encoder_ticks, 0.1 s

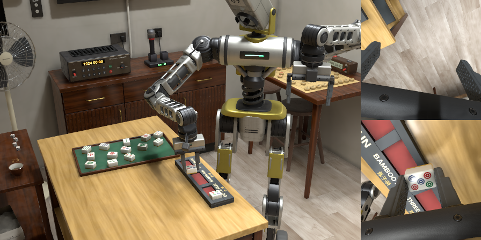R joints 51 35 -55 87 -118 97 21, 478 -191 72, -3 7 -100, 34 -94 -7, 38. L joints 122 32 -107 74 -65 98 -140, 506 197 377, 0 0 -100, 0 100 0, 110. Torso joints 449. Base. Camera 1840 98 903, -88 -21 -42, -22 97 -2
2629,2442,1428,3040,707,3146,2283,38,3433,2414,834,2889,1310,3167,452,110,449,0,0,2048

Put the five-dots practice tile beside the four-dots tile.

2685,2344,1397,2917,696,3136,2210,29,3433,2414,834,2889,1310,3167,452,110,449,0,0,2048
